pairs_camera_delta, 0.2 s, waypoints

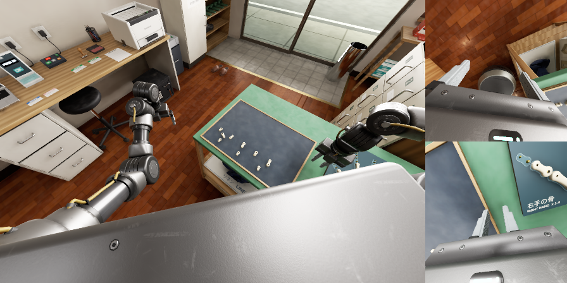R 474 91 633, 1 51 86, 67 64 -38, 29. L -263 -90 740, 0 51 86, 98 -17 10, 110. Base. Camera 661, 0 -51 -86

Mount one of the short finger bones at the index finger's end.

R: position x=-67 y=-24 z=+14 rotation rx=+0.0 ry=-2.0 rz=-2.3 | L: position x=+0 y=+1 z=+1 | base forward=+0 left=+0 turn_left=+0.0
